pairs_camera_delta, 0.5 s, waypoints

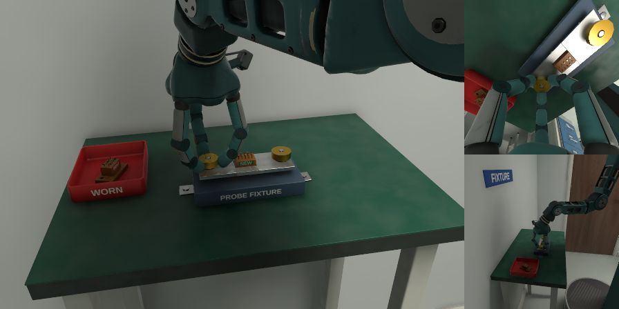R -35 2 556, 3 87 49, 37 44 -82, 25, tips 0 -20 154, 18 11 154, -18 10 154. Base. Camera 326, -4 -88 -48

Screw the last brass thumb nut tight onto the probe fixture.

position x=+0 y=+0 z=+0 rotation rx=+0.0 ry=+6.9 rz=+3.7 grip=-17 thumb thumb_x=+0 thumb_y=+23 thumb_z=-14 index index_x=-30 index_y=-17 index_z=-22 middle middle_x=+31 middle_y=-18 middle_z=-23 | base forward=+0 left=+0 turn_left=+0.0
